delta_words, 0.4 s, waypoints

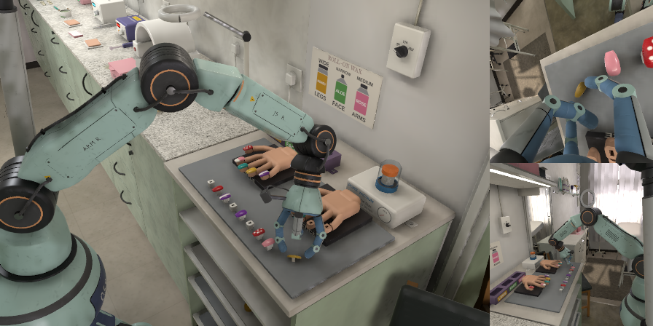R 108 694 643, -16 84 -51, 27 54 80, 46, tips 0 28 102, 28 16 146, -28 16 146. Base. Camera 1619, 0 58 82, 100 1 0

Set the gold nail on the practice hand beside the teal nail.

R left 2 down 3 near 5 tipaway 10 ccw 8 tipright 3 close 1t500500500i499500500m500500500 B500500500
